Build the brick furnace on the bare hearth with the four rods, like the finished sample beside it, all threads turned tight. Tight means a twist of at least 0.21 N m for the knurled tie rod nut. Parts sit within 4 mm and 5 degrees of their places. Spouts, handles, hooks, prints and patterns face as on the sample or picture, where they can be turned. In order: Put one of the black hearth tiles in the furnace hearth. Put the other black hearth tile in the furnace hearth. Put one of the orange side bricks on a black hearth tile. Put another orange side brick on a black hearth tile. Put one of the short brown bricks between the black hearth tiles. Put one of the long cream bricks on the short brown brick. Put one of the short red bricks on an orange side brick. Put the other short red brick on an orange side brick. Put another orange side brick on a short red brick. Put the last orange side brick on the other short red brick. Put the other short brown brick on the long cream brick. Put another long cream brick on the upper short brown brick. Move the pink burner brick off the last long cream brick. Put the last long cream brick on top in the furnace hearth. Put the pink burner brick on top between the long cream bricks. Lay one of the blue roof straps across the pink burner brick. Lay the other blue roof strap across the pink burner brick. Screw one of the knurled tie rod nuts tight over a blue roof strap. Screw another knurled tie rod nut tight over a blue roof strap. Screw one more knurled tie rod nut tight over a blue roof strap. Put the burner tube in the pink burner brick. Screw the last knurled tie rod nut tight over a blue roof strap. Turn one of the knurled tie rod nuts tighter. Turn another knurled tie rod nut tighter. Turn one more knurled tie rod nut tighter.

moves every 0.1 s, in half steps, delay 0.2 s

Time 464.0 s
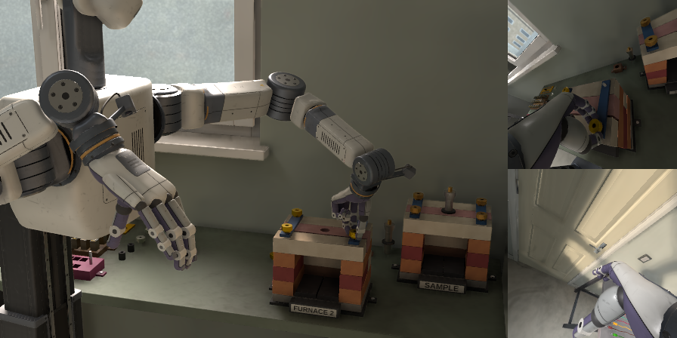C517 R467601485500600500591500459096t515488623i521606624m504606625r487607622l472604602e373591477 L563672674500600500528500404021t516472624i523435625m506436625r490460564l479461558e520596707

L500500500500612500500t500489497i499506498m500506498l500500498
L500500500500610500500r500500497l500500498
L500500500500610500500
L501500498500612500500t500488497i499506499m500506498r500499497l500499498
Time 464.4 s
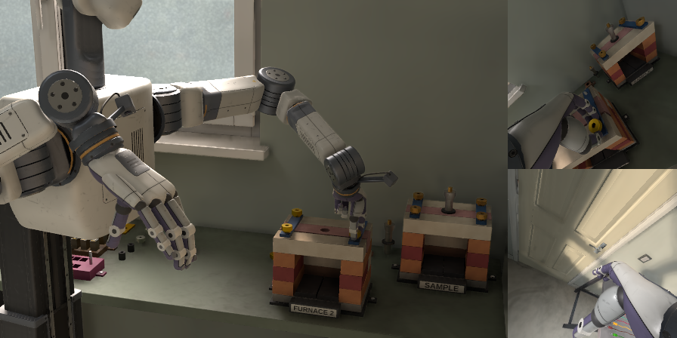C517 R467601485500600500591500459096t515488623i521606624m504606625r487607622l472604602e373591477 L563672674500600500471500404021t516471624i524435625m506436625r490460561l479460555e513595716

L501500498500612500500l500499498
L501500498500612500500m500507498
L499500497498608499500t500487497r499499498l500499499
L499500497498596499500i499507498l500499499
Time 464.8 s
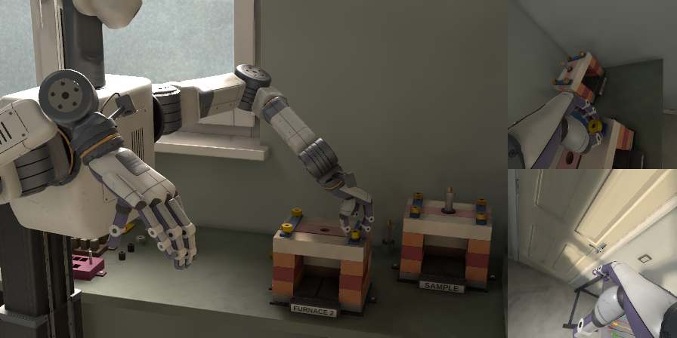C517 R467601485500600500591500459096t515488623i521606624m504606625r487607622l472604602e373591477 L563672674500600501408500460020t516471624i524436625m506436625r490459558l479460552e497596729

L499500497498582499500t500486496r499499499
L499500497500574500500t500485496i499508498m500509497r500498499
L499500497500570500500t501484495
L499500497500570500500
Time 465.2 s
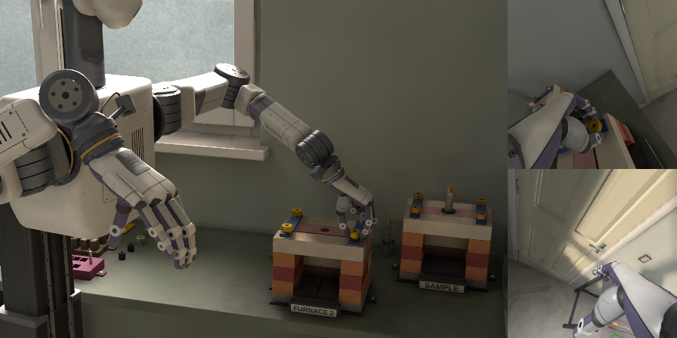C517 R467601485500600500591500459096t515488623i521606624m504606625r487607622l472604602e373591477 L563672674500600500403500525020t515471624i524436625m506436625r490458556l478458551e485596736

L498500499500568500500
L498500499500568500500
L499500497499570502500
L499500497499576502500
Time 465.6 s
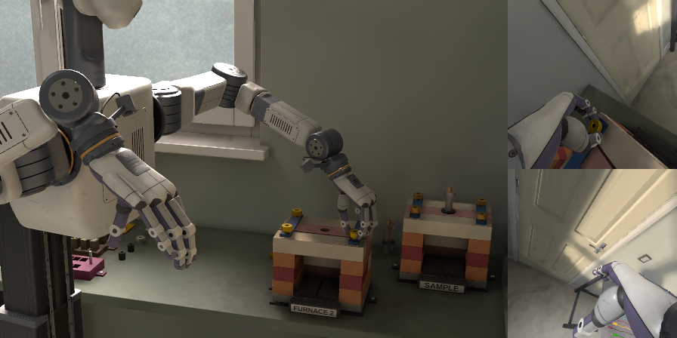C517 R467601485500600500591500459096t515488623i521606624m504606625r487607622l472604602e373591477 L563672674500600501425500566020t515471624i524436625m506436625r490457556l478458551e484596737

L499500497500584500500
Re502500501 L499500497498596499500e563494462
L498500499500606500500
L498498499500612500500
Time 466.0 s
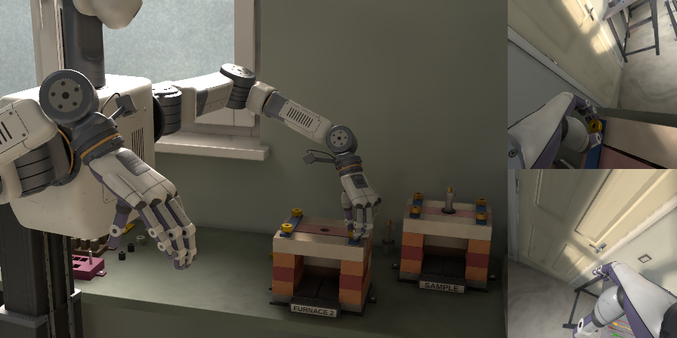C517 R467601485500600500591500459096t515488623i521606624m504606625r487607622l472604602e373591477 L563672674500600500460499592020t515471624i524436625m506436625r490457556l478458551e491596733

L499500497500614500500
L498500499499614502500e583498425
L498500499502614501500
L498498499502612501500
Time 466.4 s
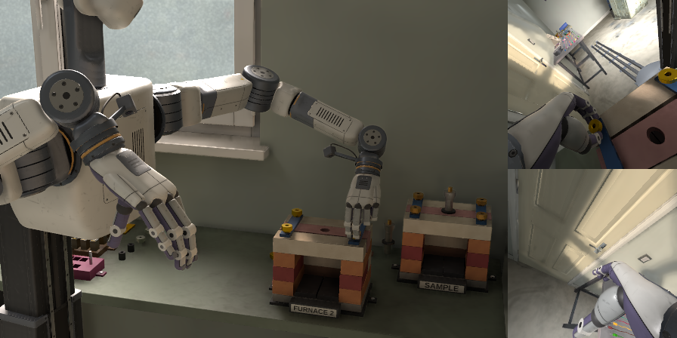C517 R467601485500600500591500459096t515488623i521606624m504606625r487607622l472604602e373591477 L563672674501600500539500592020t516472624i524437625m506437625r490457556l478458551e506595722

L498500499503612499500e550498435
L498498499503612499500
L500498500503604499500m500506497e530490455
L500498500502582501500
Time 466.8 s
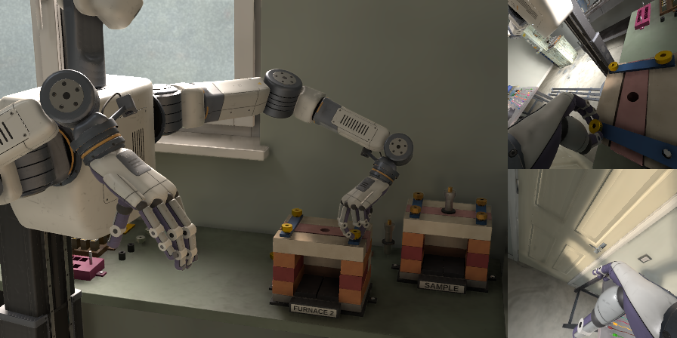C517 R467601485500600500591500459096t515488623i521606624m504606625r487607622l472604602e373591477 L563672674500600499593500538020t516472624i524437625m506438625r490457556l478458551e519595708

L500498500500554500500
L500498500501526498500
L500498500501510498500
hold
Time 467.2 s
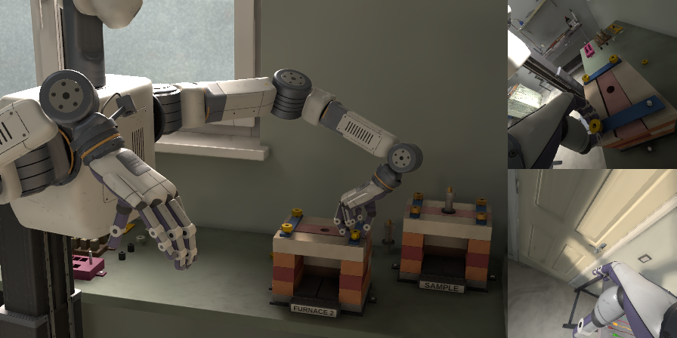C517 R467601485500600500591500459096t515488623i521606624m504606625r487607622l472604602e373591477 L563672674499600499598501482020t517472624i524436625m506437625r490457556l478458551e523594702

hold
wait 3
L497496501
hold
hold
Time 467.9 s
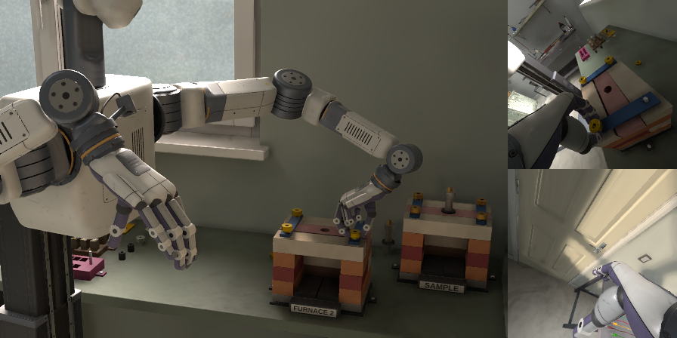C517 R467601485500600500591500459096t515488623i521606624m504606625r487607622l472604602e373591477 L563672674500600500597500478020t517471624i524436625m506437625r490457556l478458551e523594701

hold
L497496501500496500500t499485496i498507498m500506498
L500498500500490500500t499493498i499503499m500503499
L500498500500474500500t500501500i500499500m500499500
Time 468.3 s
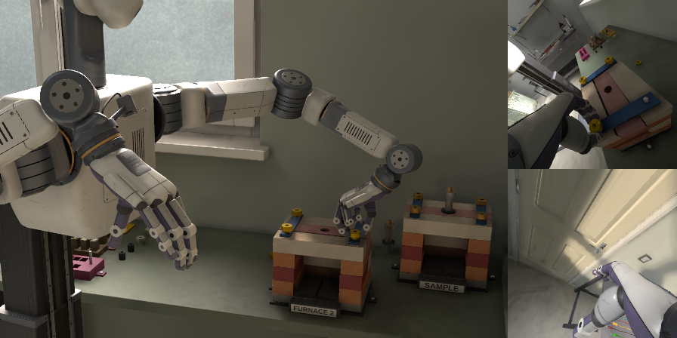C517 R467601485500600500591500459096t515488623i521606624m504606625r487607622l472604602e373591477 L563672674500600500598500478020t517471624i524436625m506437625r490457556l478458551e523594702

L498498499500454500500t501502500i500497500m500498500e494500513
L497498501500422500500t501503500i500496500m500497500
L499498502500398500500
L499500504500382500500e457504562
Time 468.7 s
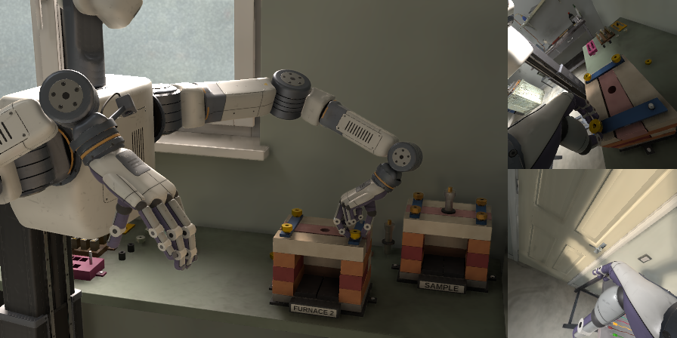C517 R467601485500600500591500459096t515488623i521606624m504606625r487607622l472604602e373591477 L563672674500600500600500495024t516474624i524434626m506435625r490457556l478458551e522594703

L501500503500380500500
L499500502500378500500
L498500499498378499500t499500500m500498500r500501502l500501501
L497500501498378499500r500502506l501502505
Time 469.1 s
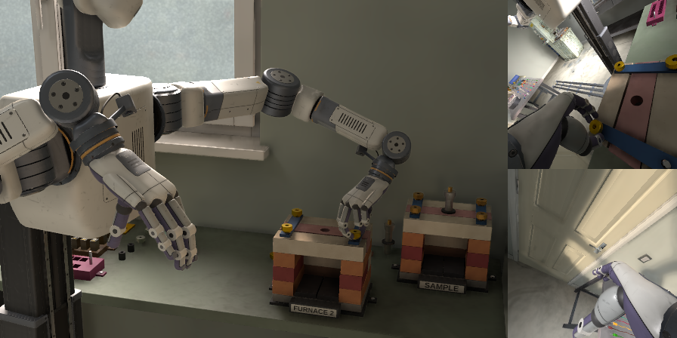C517 R467601485500600500591500459096t515488623i521606624m504606625r487607622l472604602e373591477 L563672674500600500583500556028t517475624i524431626m506433626r490457556l478458551e515595713

L497500501498382499500r500502504l500501504
L500500500499390497500t499500500r500502507l500501503
L500500500499398497500l501502503
L500500500499410497500r500501505l501502503
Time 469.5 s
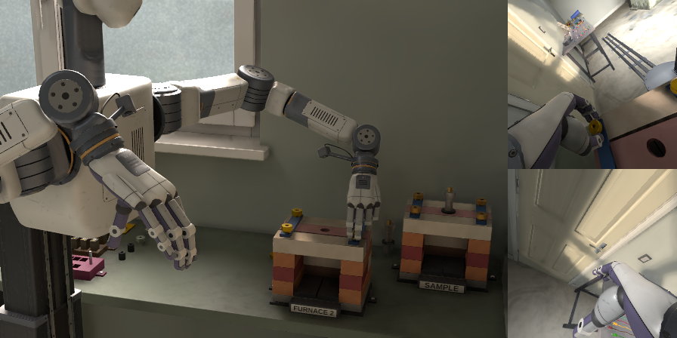C517 R467601485500600500591500459096t515488623i521606624m504606625r487607622l472604602e373591477 L563672674499600500506500600029t516476624i524431626m506431626r490459560l478460555e499595728

L498498499498422499500r500500502e453506524
L499498497500428500500l500500501
L501500498500432500500l500499501
L501500498500434500500
